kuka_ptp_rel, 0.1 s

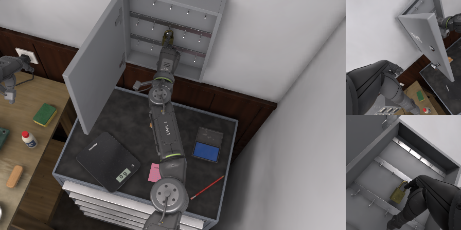R joints 97 9 -102 36 9 -21 100, 849 -84 433, 79 15 -59, 60 -3 80, 59, tips 13 -10 103, 13 85 105, 5 37 62, -8 34 55, -18 33 50. L joints 159 36 -131 84 118 -73 35, 525 220 575, 0 0 -100, -100 0 0, 81, tips 13 10 103, 18 -89 104, 3 -89 105, -11 -90 102, -24 -88 86. Torso joints 924. Camera 170 -210 1351, 45 4 -89, 26 -96 9

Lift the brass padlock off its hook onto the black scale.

R: PTP_REL {A1 -0.25, A2 -0.55, A3 0.07, A4 -1.20, A5 -0.10, A6 0.63, A7 -0.01}
R: GRIP(59.2)
